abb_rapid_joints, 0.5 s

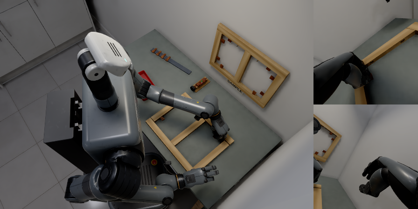R joints -51 -3 -7 124 140 -19 -130, 401 -162 152, 81 14 -57, 59 -16 80, 25, tips 17 26 124, 25 67 124, 6 68 124, -13 40 67. L joints 9 13 -30 91 35 -60 -30, 509 43 26, -1 -1 -100, -52 85 -1, 0, tips 17 -39 123, 24 -54 124, 6 -56 124, -13 -42 58. Torso joints 787. Base. Camera 170 -385 1226, 4 49 -87, 99 -16 -5
T_ROB_R: MoveAbsJ [-50.6,-2.9,-7.0,124.5,140.2,-18.8,-130.5], vmax, fine, tool0;
T_ROB_R: g_MoveTo 25.1;
T_ROB_R: Set_thumb [16.7,25.9,123.5];
T_ROB_R: Set_index [25.4,67.4,124.3];
T_ROB_R: Set_middle [5.6,67.5,124.2];
T_ROB_R: Set_ring [-13.1,40.3,66.9];
T_ROB_L: MoveAbsJ [9.5,13.1,-30.2,91.2,34.7,-59.6,-30.2], vmax, fine, tool0;
T_ROB_L: g_MoveTo 0.0;
T_ROB_L: Set_thumb [16.8,-38.7,122.7];
T_ROB_L: Set_index [24.1,-53.5,124.1];
T_ROB_L: Set_middle [5.6,-56.3,124.0];
T_ROB_L: Set_ring [-13.5,-42.3,57.9];
Set_torso [786.9];
Set_base [0.0,0.0,0.0];

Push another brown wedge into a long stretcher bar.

T_ROB_R: g_MoveTo 24.9;
T_ROB_R: Set_thumb [16.9,25.6,123.3];
T_ROB_R: Set_index [25.2,67.6,124.4];
T_ROB_R: Set_middle [5.6,67.6,124.2];
T_ROB_R: Set_ring [-13.1,40.3,67.0];
T_ROB_L: MoveAbsJ [9.4,13.1,-30.3,91.3,34.7,-59.6,-30.2], vmax, fine, tool0;
T_ROB_L: g_MoveTo 14.0;
T_ROB_L: Set_thumb [16.8,-31.2,123.7];
T_ROB_L: Set_index [25.1,-61.7,125.1];
T_ROB_L: Set_middle [5.6,-62.1,125.1];
T_ROB_L: Set_ring [-13.3,-40.4,66.1];
